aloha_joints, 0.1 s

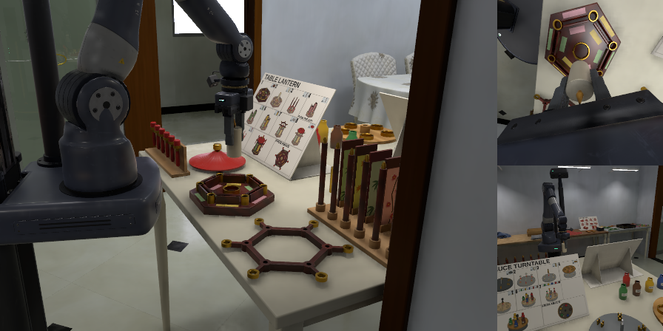R joints -32 26 108 0 46 70, 362 187 176, 0 0 -100, 63 78 -1, 37. Torso joints 541. Base. Camera 216 -892 483, 16 93 -33, 99 -16 1
[-0.553, 0.460, 1.882, -0.001, 0.803, 1.229, 0.33, 0.541, 0.000, 0.000, 0.000]

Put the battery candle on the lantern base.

[-0.587, 0.574, 1.903, 0.000, 0.663, 1.263, 0.26, 0.541, 0.000, 0.000, 0.000]
